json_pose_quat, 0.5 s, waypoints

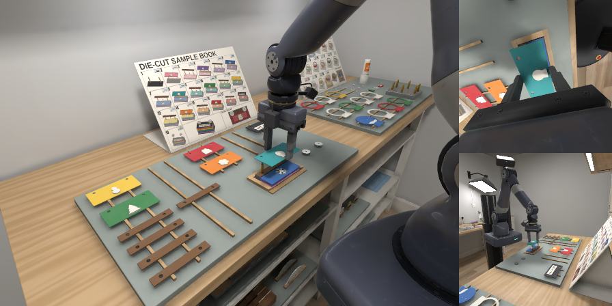R 452 68 89, 0 0 -100, -93 -36 0, 57. Base. Camera -64 402 428, 81 -31 -50, -37 -93 -2
{"arm": {"position": [0.452, 0.068, 0.089], "rotation": [0.002, -0.824, 0.566, -0.001], "gripper": 0.057}, "base": [0.000, 0.000, 0.000]}

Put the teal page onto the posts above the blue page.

{"arm": {"position": [0.445, 0.068, 0.088], "rotation": [0.001, -0.824, 0.566, 0.000], "gripper": 0.054}}
